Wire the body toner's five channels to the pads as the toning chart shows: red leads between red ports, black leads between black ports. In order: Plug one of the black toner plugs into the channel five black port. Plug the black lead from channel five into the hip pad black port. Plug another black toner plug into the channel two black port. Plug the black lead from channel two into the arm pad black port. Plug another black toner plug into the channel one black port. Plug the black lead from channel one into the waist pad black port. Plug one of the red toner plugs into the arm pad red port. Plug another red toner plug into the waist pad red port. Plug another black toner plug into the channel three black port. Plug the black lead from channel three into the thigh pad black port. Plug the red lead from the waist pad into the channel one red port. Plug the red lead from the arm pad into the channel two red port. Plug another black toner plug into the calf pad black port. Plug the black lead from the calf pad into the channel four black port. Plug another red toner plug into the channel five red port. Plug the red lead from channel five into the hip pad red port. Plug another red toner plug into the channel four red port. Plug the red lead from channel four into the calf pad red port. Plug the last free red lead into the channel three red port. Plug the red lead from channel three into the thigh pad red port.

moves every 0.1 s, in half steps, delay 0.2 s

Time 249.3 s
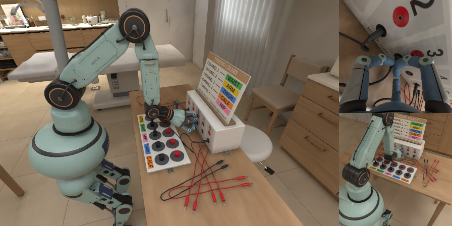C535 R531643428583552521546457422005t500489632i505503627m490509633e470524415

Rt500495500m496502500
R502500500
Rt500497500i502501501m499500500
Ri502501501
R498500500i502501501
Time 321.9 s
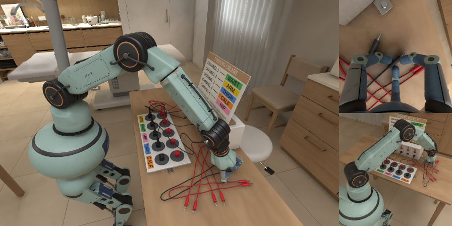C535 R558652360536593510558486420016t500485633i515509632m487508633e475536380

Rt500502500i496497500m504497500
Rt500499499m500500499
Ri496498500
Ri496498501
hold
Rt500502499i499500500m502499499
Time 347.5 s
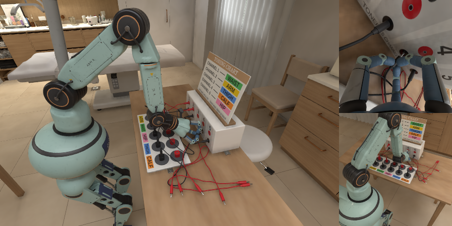C535 R533645409578559520550458424008t500490633i510506630m489509632e470523402

R502492504502502492500t500505497i498499499m505494496
R502490506504502490500m506494496
R504488504504500490500i498499499
R506490504504500492500
R508492504t500506497
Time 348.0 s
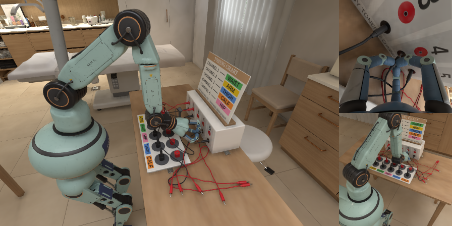C535 R533643410582553521547457423007t500490633i508505629m489509632e471524402

R510494502
R508496502500500498500
R506502502
hold
R504500500
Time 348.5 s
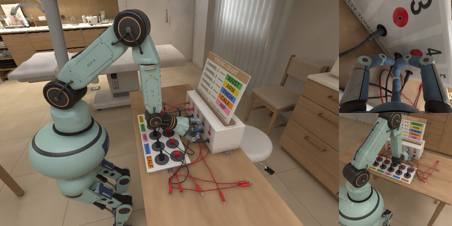C535 R534642411583551521546457422006t500490633i507504629m489509633e471524402

hold
hold
hold
R506500502t500511492i494496495m513490490
R510500502t500513490i490494492m516488486
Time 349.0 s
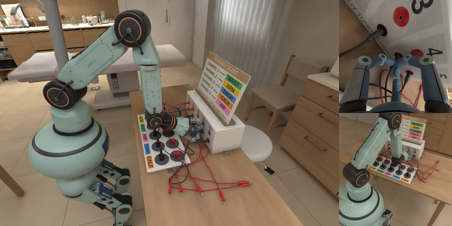C535 R534642411583551521546457422006t500490633i507504629m489509633e471524402

Rt500509493i495497496m512490490
Rt500500497i503502501m503495496
Rt500493500i509505505m497499500
Rt500493500i510506505m496499500
Rt500493501i507504504m496500501
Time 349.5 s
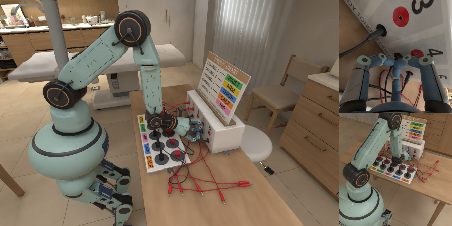C535 R535642411583551521546457422011t500486632i510506630m488508632e471524402

Rt500497500m497500501
Rt500499500m498500501
R500500500t500501500i503501502
R486504495i504502502
R472506493
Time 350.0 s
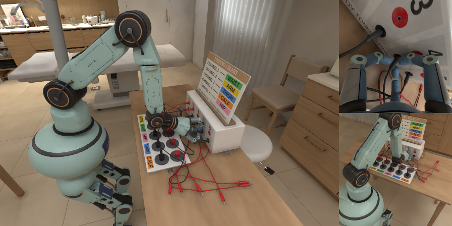C535 R535642411583551521546457422018t500482633i513508632m484509633e471524402

R476504495i501500500
Ri499500499
Ri499499499m500500499
Rt500505500i495497500m505498500
Rm505498500
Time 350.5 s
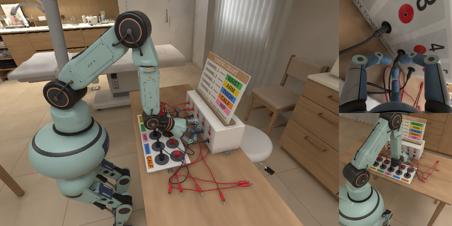C535 R531643410583551521546457422020t500483633i516509633m484509633e471525401

Rt500505500i495498500
Rt500504500i495497500m505497500
Rt500504500i495497500m500500499
Rt500505500i499500499m499500499
Rt500503498i495497496m506496496
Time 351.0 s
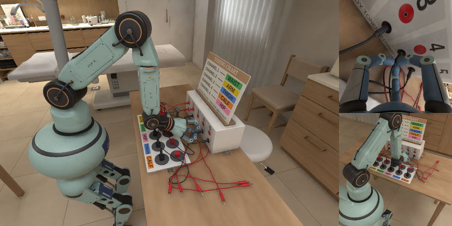C535 R531643410583551521546457422007t500490633i509505634m489506634e471525401

Rt500503497i494496495
R502502500i495497497
R506502500
R510500502m506496496
R516500505
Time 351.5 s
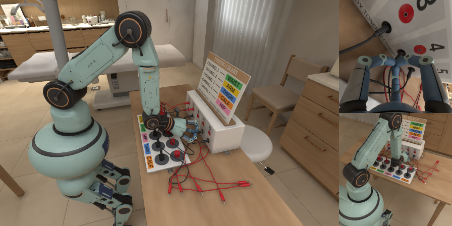C535 R531643410583551521546457422004t500491632i508504632m489506633e471525401

R522500505
R526500507
R530500507m507497497
Rt500504499
R528502507
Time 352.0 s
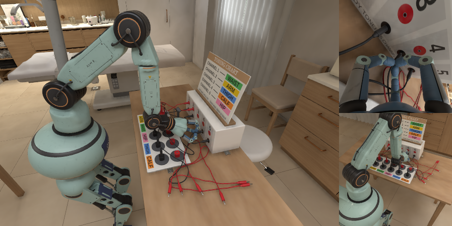C535 R532643410583552521546458422005t500489631i507504630m488505632e471524402

hold
R526502505
R514502503
R504502500
Rt500501500i499500500m505499498
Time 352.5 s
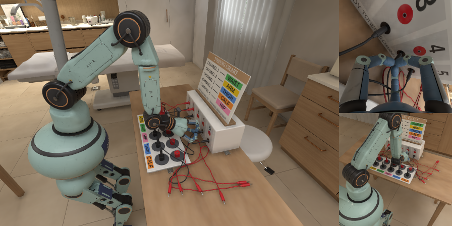C535 R532643410583551521546457422005t500490631i507504631m488505632e471524402

R510502502t500496501i505503501m500502500
Rt500492501i508505501m496504500
R510500502t500492501i509505501m495504500
R496492500i505503501m495503500
R486484495
